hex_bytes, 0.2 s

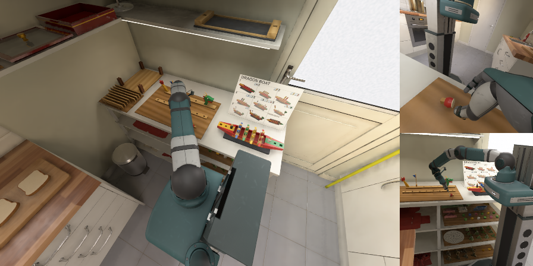R -86 774 654, 42 90 -13, -37 3 -93, 24, tips 15 20 124, 15 74 126, 6 44 74. Base. Head -65 55. Camera 1670, 0 82 57, 100 0 0

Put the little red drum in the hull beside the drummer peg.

8097F58518017F6800BFE800800800800800800800800800800800800800800
